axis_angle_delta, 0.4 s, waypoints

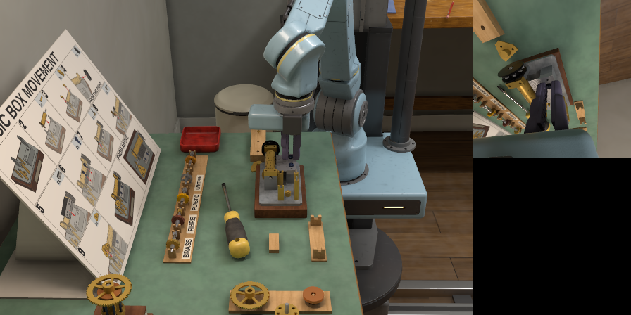R 492 -134 67, 1 0 -100, 9 100 0, 8. Base. Camera 1441 -172 641, -85 -6 -52, -5 100 -4

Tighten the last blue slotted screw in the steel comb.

position: 0.3 -0.1 0.0; rotation: 0.00 0.01 -1.00 47.4; gripper: 0.0
base: 0.0 0.0 0.0
